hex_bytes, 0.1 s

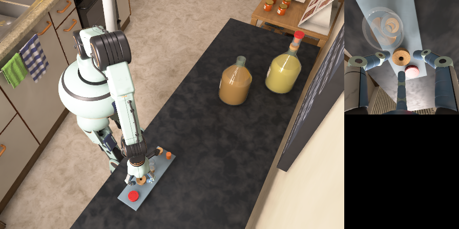R -131 1147 530, 0 100 -1, 15 -1 -99, 53, tips 0 -34 146, 30 17 146, -30 17 146. Base. Camera 1945, 0 80 60, 100 0 0

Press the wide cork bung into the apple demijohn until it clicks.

80380183F800800800A04800800800800800800800800800800800800
